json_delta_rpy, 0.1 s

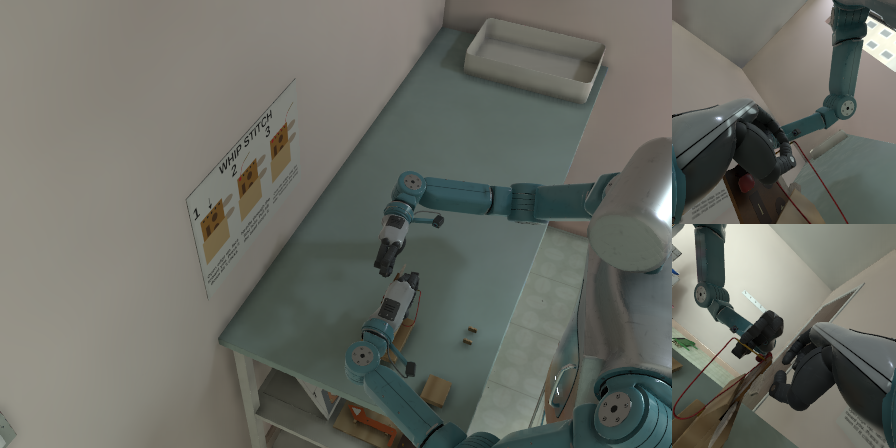R 519 -109 176, 7 71 -70, 6 70 71, 5, tips 18 33 107, 18 61 108, 7 44 74. L 452 -108 170, -19 -85 -49, 7 49 -87, 0, tips 18 -39 106, 19 -51 108, 7 -44 66. Base. Camera 351 828 1339, 19 -66 -72, -96 -27 0

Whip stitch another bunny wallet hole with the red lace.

{"right": {"position": {"x": -0.6, "y": 2.1, "z": -0.6}, "rotation": {"roll": -0.7, "pitch": 0.3, "yaw": 1.7}}, "left": {"position": {"x": 2.4, "y": -0.5, "z": 0.1}, "rotation": {"roll": 0.0, "pitch": 0.0, "yaw": 0.9}}}
